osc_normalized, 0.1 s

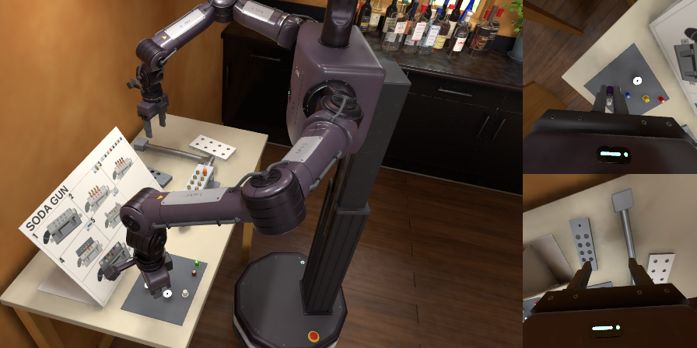R 565 -200 1016, 0 0 -100, -45 -89 0, 68. L 477 399 953, 1 0 -100, 49 -87 0, 12. Base. Camera 314 929 1812, -9 -75 -66, -100 5 9

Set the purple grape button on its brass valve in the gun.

[0.000, 0.000, 0.000, 0.000, 0.000, 0.000, -0.24, -0.009, -0.077, 0.072, 0.000, 0.000, 0.000, 1.00, 0.000, 0.000, 0.000]
